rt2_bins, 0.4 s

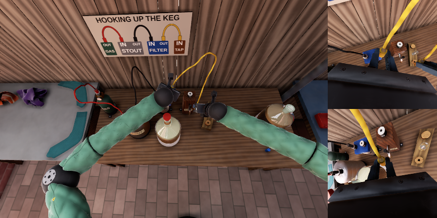R 912 290 315, 42 46 -78, 37 -87 -31, 18. L 927 448 413, 71 4 -71, -14 -97 -20, 18. Base. Camera 471 301 1125, 41 19 -89, 32 -95 -5

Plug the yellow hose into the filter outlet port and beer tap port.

0 191 164 140 101 79 157 255 157 160 76 92 109 144 255 128 128 128
